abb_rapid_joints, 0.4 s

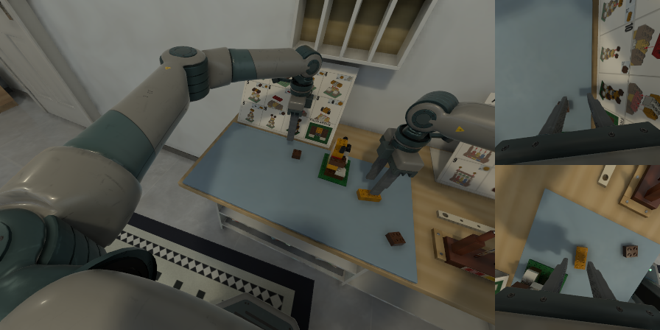R joints 92 33 -99 98 -90 81 139, 625 -157 71, 1 0 -100, -96 -28 -1, 48. L joints 90 21 -95 68 92 -85 -36, 742 142 77, 0 -1 -100, 99 13 0, 48. Torso joints 574. Camera 127 33 577, 59 29 -75, 43 -90 0
T_ROB_R: MoveAbsJ [92.4,32.9,-99.3,98.2,-89.8,81.5,138.8], vmax, fine, tool0;
T_ROB_R: g_MoveTo 47.7;
T_ROB_L: MoveAbsJ [89.8,21.2,-94.7,67.5,91.9,-85.0,-36.5], vmax, fine, tool0;
T_ROB_L: g_MoveTo 48.4;
Set_torso [574.2];

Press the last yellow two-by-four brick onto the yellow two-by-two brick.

T_ROB_R: MoveAbsJ [91.4,34.0,-99.9,99.1,-90.7,80.8,137.2], vmax, fine, tool0;
